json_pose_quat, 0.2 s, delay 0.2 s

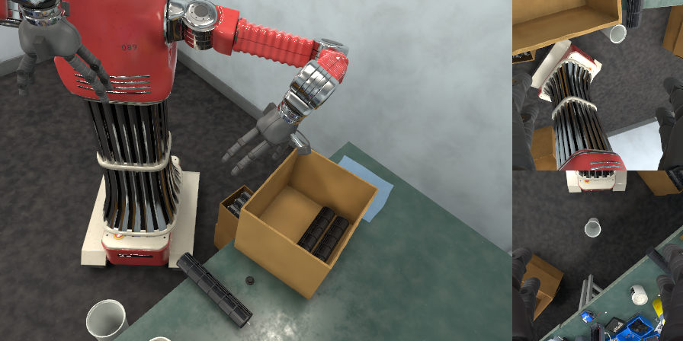R 398 3 443, 0 0 -100, 0 100 0, 126, tips 18 -74 147, 18 74 147, -18 74 147, -18 -74 147. L 418 391 298, 3 -39 -92, 63 -71 32, 126, tips 18 74 147, 18 -74 147, -18 -74 147, -18 74 147. Camera 991 291 959, -62 12 -77, 3 99 14
{"right": {"position": [0.398, 0.003, 0.443], "rotation": [0.001, 0.000, -1.000, 0.000], "gripper": 0.126, "thumb": [0.018, -0.074, 0.147], "index": [0.018, 0.074, 0.147], "middle": [-0.018, 0.074, 0.147], "ring": [-0.018, -0.074, 0.147]}, "left": {"position": [0.418, 0.391, 0.298], "rotation": [0.191, 0.922, 0.331, -0.051], "gripper": 0.126, "thumb": [0.018, 0.074, 0.147], "index": [0.018, -0.074, 0.147], "middle": [-0.018, -0.074, 0.147], "ring": [-0.018, 0.074, 0.147]}}

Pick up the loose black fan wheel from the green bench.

{"right": {"position": [0.399, 0.003, 0.443]}, "left": {"position": [0.470, 0.331, 0.285], "rotation": [0.153, 0.917, 0.367, -0.038]}}
